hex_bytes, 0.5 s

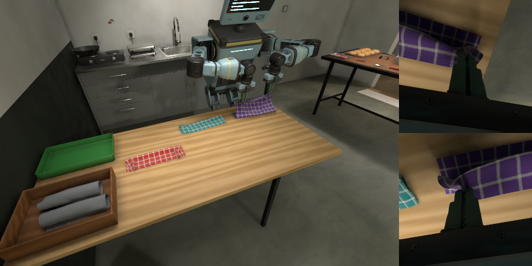R 263 566 1124, -2 100 5, 94 0 34, 3. L 452 546 1206, -3 100 6, 94 1 35, 3. Base. Camera 681, -2 59 81, 100 4 0

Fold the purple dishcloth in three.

8D97FF887800800800F338B58008D9800800800F2C800800800
